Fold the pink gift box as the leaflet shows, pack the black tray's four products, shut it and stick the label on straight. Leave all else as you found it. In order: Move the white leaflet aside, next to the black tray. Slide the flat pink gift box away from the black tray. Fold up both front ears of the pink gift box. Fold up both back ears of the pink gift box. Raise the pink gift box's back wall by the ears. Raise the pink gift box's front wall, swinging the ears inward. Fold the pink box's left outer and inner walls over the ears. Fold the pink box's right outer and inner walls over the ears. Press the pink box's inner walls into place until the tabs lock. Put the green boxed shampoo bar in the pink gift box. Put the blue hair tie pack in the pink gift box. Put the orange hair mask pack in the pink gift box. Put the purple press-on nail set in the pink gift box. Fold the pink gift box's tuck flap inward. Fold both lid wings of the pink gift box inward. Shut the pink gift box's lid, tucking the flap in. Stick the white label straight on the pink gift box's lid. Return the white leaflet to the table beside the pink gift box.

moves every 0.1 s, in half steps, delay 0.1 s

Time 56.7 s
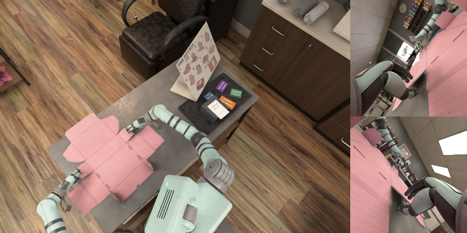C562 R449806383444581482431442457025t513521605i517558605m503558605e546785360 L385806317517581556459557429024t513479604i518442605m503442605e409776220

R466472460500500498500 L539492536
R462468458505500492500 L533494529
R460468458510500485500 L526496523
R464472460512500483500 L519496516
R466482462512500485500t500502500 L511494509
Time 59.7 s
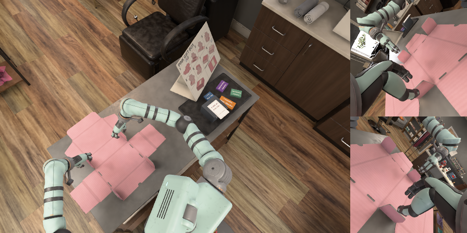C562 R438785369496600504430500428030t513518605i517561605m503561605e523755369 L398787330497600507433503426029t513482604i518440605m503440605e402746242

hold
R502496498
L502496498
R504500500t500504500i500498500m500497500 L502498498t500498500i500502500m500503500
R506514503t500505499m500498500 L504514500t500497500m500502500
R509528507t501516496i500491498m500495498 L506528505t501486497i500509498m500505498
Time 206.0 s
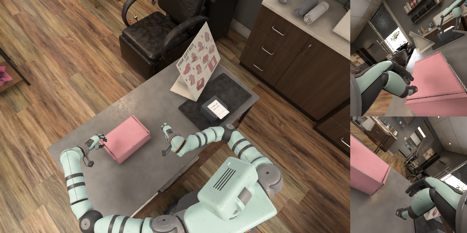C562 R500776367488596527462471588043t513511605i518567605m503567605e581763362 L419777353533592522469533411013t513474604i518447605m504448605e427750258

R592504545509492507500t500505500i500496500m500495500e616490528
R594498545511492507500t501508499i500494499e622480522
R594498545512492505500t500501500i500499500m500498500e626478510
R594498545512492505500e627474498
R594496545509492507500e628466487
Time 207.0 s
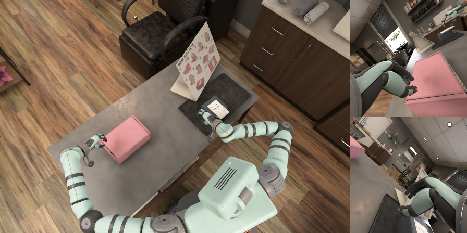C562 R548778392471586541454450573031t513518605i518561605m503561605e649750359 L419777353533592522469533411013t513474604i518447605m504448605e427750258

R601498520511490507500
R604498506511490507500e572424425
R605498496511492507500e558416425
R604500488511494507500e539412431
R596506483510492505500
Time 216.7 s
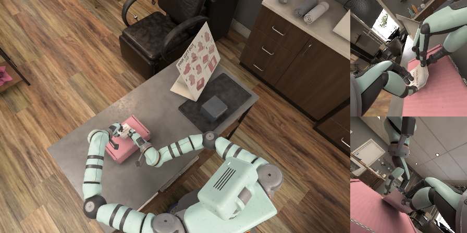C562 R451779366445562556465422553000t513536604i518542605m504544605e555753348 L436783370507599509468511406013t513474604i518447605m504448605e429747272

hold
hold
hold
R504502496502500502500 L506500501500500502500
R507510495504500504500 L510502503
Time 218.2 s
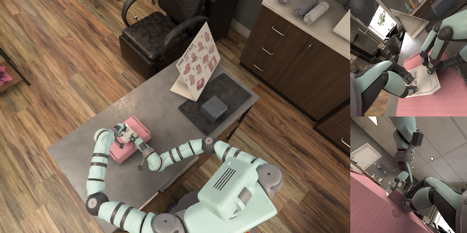C562 R453787364441555560471417547000t513536604i518542605m505544605e555761345 L440788372502600507468508406013t512473604i518447605m504448605e431749275

R502492502t500499500i500501500 L502514500
R502492502t500498500i500502500m500502500 L502518500
R502492502i500502500m500503500e496490502 Lt501502501
Rt500496499i500507500m500506500
R500494504t500492499i500510500m500508500 Lt502503501
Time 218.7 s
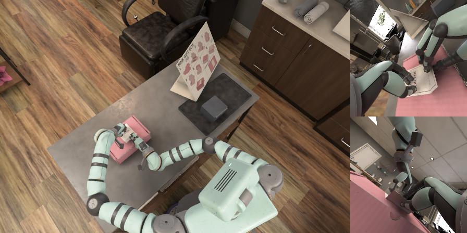C562 R453786364441554560471417547002t513531605i518544605m505547605e555759345 L440789372502600507468507406012t512472604i518447605m504448605e431749275

R500494504498500498500t500491499i500509500m499507500 Lt502503501
R500494504489500489500t500492499 Lt502504501
R500494504478500480500t500494500 Lt502504502
R502494502474500475500
R504496498474500475500 Lt502504502
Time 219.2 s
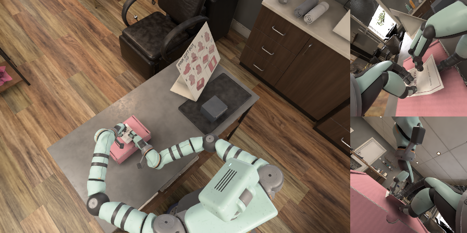C562 R453785365448566553463426556021t513520604i518554605m504554605e555757346 L440789372502600507468507406013t512473604i518447605m504448605e431749276

R504496496472500475500t500501500e497472508 Lt502504502
R507494493474500475500
R511494487480500482500t499501500
R515496487487500489500t499503500 Lt502505501
R517498486504500502500
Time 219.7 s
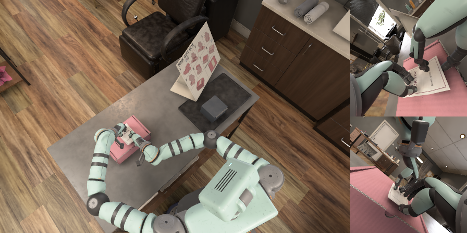C562 R454786362462584538451447569020t513521604i518554605m504555605e555751348 L440788372502600507468507406012t512473605i518447605m504448605e431749276

R520500482515500514500
R513498487511500513500
Lt503506501
R500498502502500500500
Lt504506502
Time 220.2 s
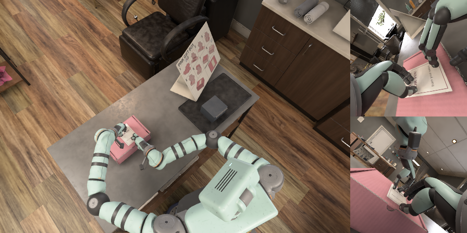C562 R458785359457580542454440566018t512524604i518554605m504555605e558755350 L440789372502600507468507406013t512473604i518447605m504448605e431749276

L502518500
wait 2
R500500502
hold
R500498502
Lt504506501
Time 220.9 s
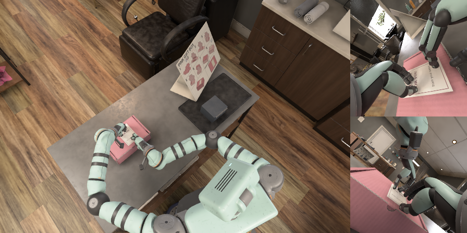C562 R457786359457580543454440565018t512524604i518554605m504555605e557754350 L440788373502600507468507406013t512474605i518447605m504448605e431749276

hold
R510496523504498500500e511488515
R528492559510494499500e534478540 L502518498
R538492580514492499500e548478547 L502516498
R538500578516492500500e546482541 L502514496t504507502
R529510557512492499500 L502512496500502500500
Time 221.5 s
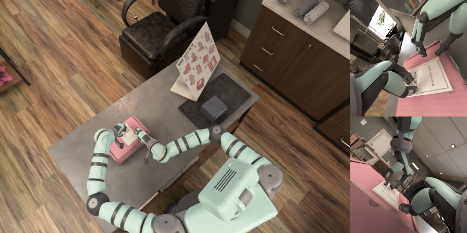C562 R461785368456578546451437561018t512524604i518554605m504555605e564751357 L440789372502600507468507406013t513473604i518447605m504448605e431749276

R514520525 L502510496
R504520504 L496510502
Rt500500501 L487510513
L492510523
Rt501495502 L509510529t497505501
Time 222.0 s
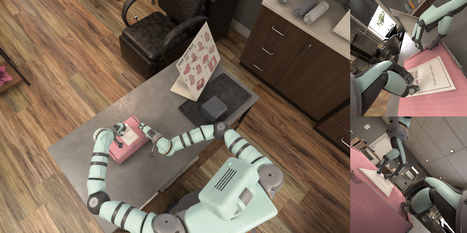C562 R466788378455574549449433554014t512528603i518554605m504555605e568751360 L438788374502600507467507406015t518476605i518447605m504448605e432749277

Rt501494502 L522512526
Rt501493502 L528514519t495494499
Rt501492502 L532514505t496487499
Rt501491501 L533514487t499482498
Rt501490501 L533514475t503480498
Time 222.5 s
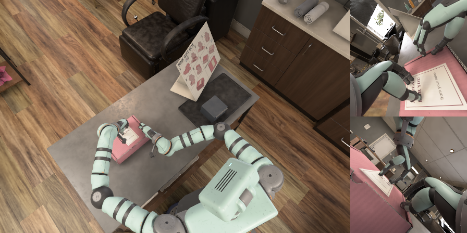C562 R466788378455574549449433554013t512529604i518554605m504555605e568751360 L442788378502600506467506406030t511490606i518447605m504448605e434749282

Rt501489501 L531514471t508482497
R500504500t501489502 L533512471t512485498
Rt502489502 L537512473t516487498
L531510471t513494499
Rt502488503 L529508469t509499500
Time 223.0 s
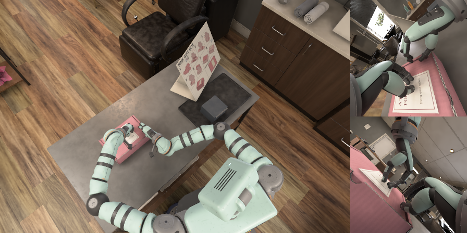C562 R466788378455574549449433554015t512527603i518554605m504555605e568751360 L450789372501600507467507406008t508468603i518447605m504448605e431749275

Rt501488503 L517508468t502504502m500499501
Rt501487503 L499508468t496508502
L485506472t494508502
Rt501486502 L472506477t494508501i500501500
L469506491t495508502
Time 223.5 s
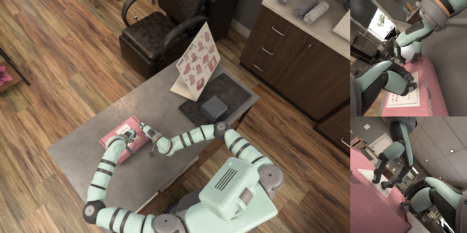C562 R466788378454574549449433554015t513527604i518554605m504555605e568751360 L453789363502600508467508406009t516468603i518447605m504447605e428748267

Rt500485502 L469506509t495509502m499501500
L470506523t495509502m499500500
Rt500484501 L471506529
L471508529t493507501
Rt500483501 L469508529
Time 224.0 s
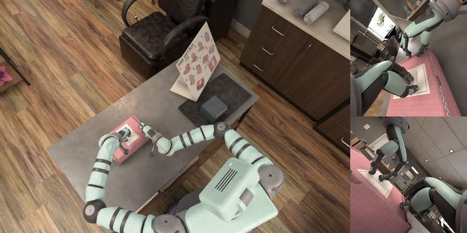C562 R466787378454574549449433554015t513527604i518554605m504555605e568751360 L445789366503600507467507406014t515474604i518447605m503447605e429748270

Rt500483502 L476510524m501500500
Lt492503500
Rt500483502 Lt492501500
Rt500482502 Lt492500500
hold
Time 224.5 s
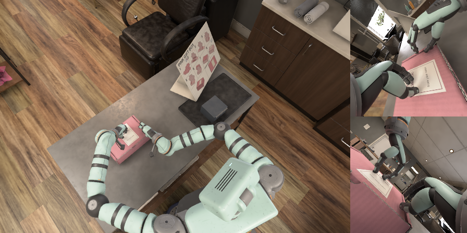C562 R466788378454574549449433554016t513526604i518554605m504555605e568751360 L441788371502600506467507406018t513478605i518447605m504447605e430749274

R498498498 L498500502t494499500
R498478498t500481502 L498482502500500500500t495499500
R506452503t500475500i500507500m500506500e507470511 L496450496t497505500i500495500m500495500e494468495
R519422508498500500500t500474497i500512500m500512500e518452520 L498414482502500500500t503504500
R540416518496500498500t500489498i500517500m500517500e537448530 L496402461504498500500t505503500
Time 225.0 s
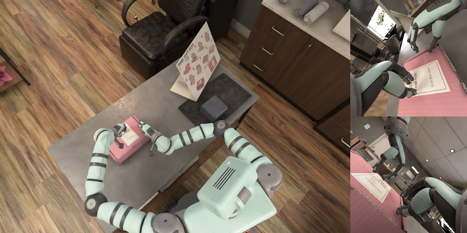C562 R465785378455575549449434554028t513514606i518554605m504555605e569748361 L440786371503600506467506406017t507476605i518447605m504447605e430746274

R565438537494500495500t500502499e559454536 L488414437504496500500t505500500
R577458552493500493500t500509501e573458535 L481426424502494498500
R581464556493500493500e577458530 L476430419502494498500
R581468558493500493500t500504500e580458524 L474434417502496498500
R581468556493500493500e579458518 L476434417502496498500
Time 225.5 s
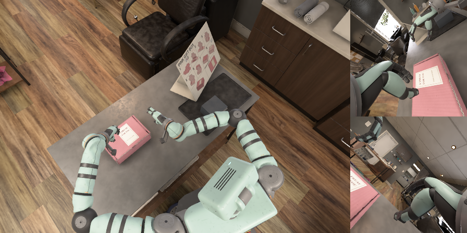C562 R480768388458579545446438557055t513504604i518571605m504572605e586735370 L436764357502600509471510405024t512479605i518442605m504442605e425732256

R583468556491500491500e577458512 L476434415504494498500
R585468557491500491500e574460505 L476432415504494498500
R583466556493500493500e570460499 L476432415502494498500
R583468556493500493500e569458493 L476432415502496498500
R583468556493500491500 L476432417502496498500
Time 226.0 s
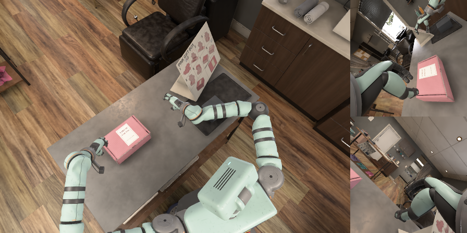C562 R505759405464585538441447561053t513507604i518572605m504572605e609723373 L428744332503599514477514404024t512479605i518442605m504442605e429716232

R583468556493500491500 L476432415502494498500
R581468556491500493500 L479442426502494498500e547452450
R581466558491502493500 L485454446e527482469
R581468558493502491500 L489472467e512498483
R581468556493500491500 L495488485500500500500e503502494
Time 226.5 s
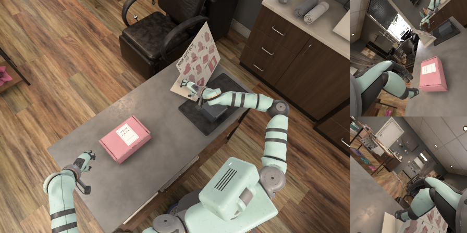C562 R527751421470590532438456565053t513507604i518572605m504572605e625712369 L423728312503599517481517403024t512479605i518442605m504442605e442700216

R581468556493500493500
R581466556493500493500
R583468554493500491500
R583468554493500491500
R581468554493498493500
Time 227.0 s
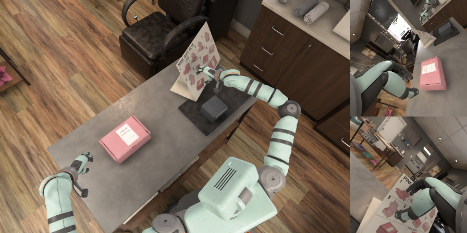C562 R550743437477594525435466568053t513507604i518572605m504572605e633708365 L422727310503599517481517403024t512479605i518442605m504442605e443700215

R581468554493498493500
R581468556493500491500
R579468556493500491500
R570472547493500493500
R553478535497502494500
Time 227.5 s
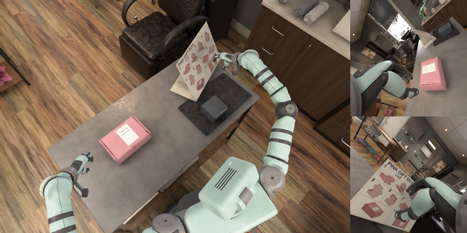C562 R572734453483597517432476570053t513507604i518572605m504572605e630711367 L422727310503599517481517403024t512479605i518442605m504442605e443700215

R532486519498502496500
hold
hold
R502498498
hold
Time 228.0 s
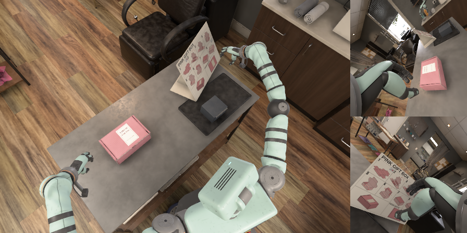C562 R580732458485598515432479570053t513507604i518572605m504572605e623711369 L422727310503599517481517403024t512479605i518442605m504442605e443700215

hold
hold
hold
R503496492 L500498496
hold
hold
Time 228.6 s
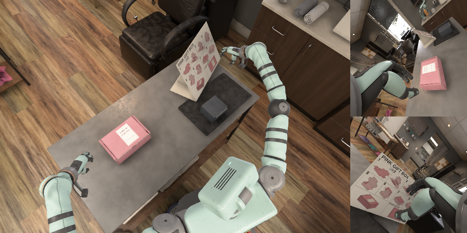C562 R580732458486598515432479571053t513507604i518572605m504572605e624711369 L421727310503599517481517403024t512479605i518442605m504442605e443700215

R500498496
hold
B500499501
B504494506
B510483516
B517472528
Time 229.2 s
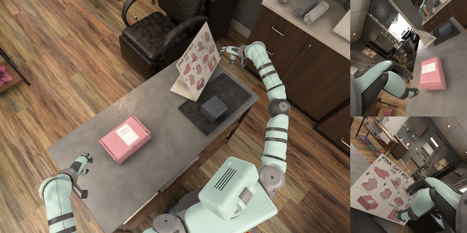C562 R578731458486598515431479570053t513507604i518572605m504572605e624711370 L421727309503598517483517403024t512479605i518442605m504442605e444700215

R511508511 B523462538
B528455545
B531451549
B532450550
B531451549
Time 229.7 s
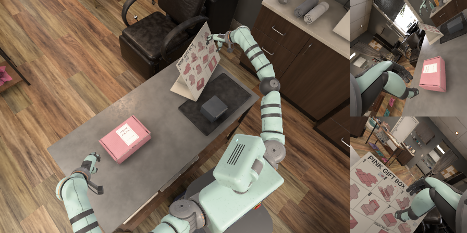C562 R560732483483598512421479558053t513507604i518572605m504572605e619712399 L430727311500599517498517401024t512479605i518442605m504442605e464700220

B528456545
B523463538
B517472528
B510483517
hold
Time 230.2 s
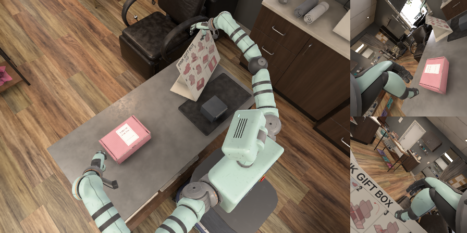C562 R541732502482598509414479546053t513507604i518572605m504572605e611711429 L437727313498599516512517402024t512479605i518442605m504442605e486700227

hold
hold
hold
hold
hold
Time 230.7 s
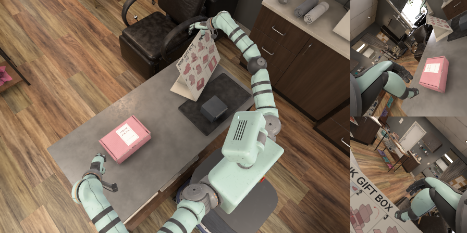C562 R540731500482598510413479545053t513507604i518572605m504572605e610711431 L436727310498599517513517402024t512479605i518442605m504442605e487700228

hold
hold
hold
hold
R495542493t500501500
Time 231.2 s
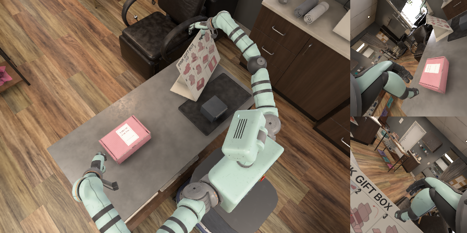C562 R540732501482598510413479545053t513507604i518572605m504572605e610711431 L437727311498599517513517402024t512479605i518442605m504442605e487700228

R489582489t500507500i500496500m500498500
R499576488t500503500i500498500
R511552489t500505500i500495500m500495500
R513530489t500503500i500496500m500495500
R511516491m500495500
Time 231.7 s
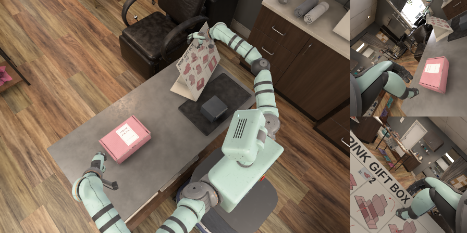C562 R539748499482598510413479545045t513511604i518568605m504569605e618717433 L437727311498599517513517402024t512479605i518442605m504442605e487700228

R507506495t500513498i500492499
R502500496500502500500t500501500i500499500
R502498498
Rt500499501i500498500m500498500
Rt500503500i500495500m500495500
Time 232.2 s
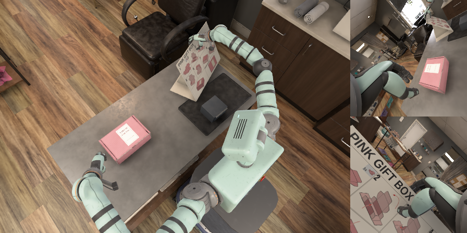C562 R540750498482598510414479546036t513516604i518564605m504565605e620718433 L437727311498599517513517402024t512479605i518442605m504442605e487700228

Rt500504500i500495500
Rt500504500i500501500m500496500
Rt500504500m500496500
Rm500496500
Rt500504500m500496500
